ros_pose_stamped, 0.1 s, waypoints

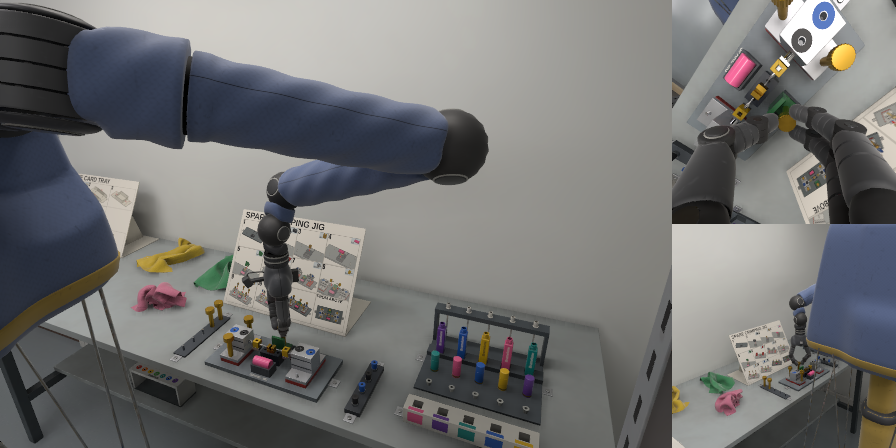R 500 -253 887, -1 0 -100, 77 63 0, 12, tips 0 -18 175, 15 16 177, -15 18 178. Base. Camera -276 -783 1543, 83 40 -38, 42 -91 -3
pose: {position: {x: 0.4999, y: -0.2527, z: 0.8866}, orientation: {x: -0.427, y: -0.904, z: 0.001, w: 0.003}}
gripper: {position: 0.0121}
thumb: {thumb_x: 0.0000, thumb_y: -0.0178, thumb_z: 0.1753}
index: {index_x: 0.0152, index_y: 0.0158, index_z: 0.1772}
middle: {middle_x: -0.0152, middle_y: 0.0177, middle_z: 0.1775}
base: {forward: 0.0000, left: 0.0000, turn_left: 0.000}

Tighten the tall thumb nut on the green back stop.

pose: {position: {x: 0.5002, y: -0.2509, z: 0.8873}, orientation: {x: -0.685, y: -0.728, z: 0.002, w: 0.004}}
gripper: {position: 0.0000}
thumb: {thumb_x: 0.0000, thumb_y: -0.0058, thumb_z: 0.1703}
index: {index_x: 0.0152, index_y: 0.0079, index_z: 0.1734}
middle: {middle_x: -0.0152, middle_y: 0.0077, middle_z: 0.1735}
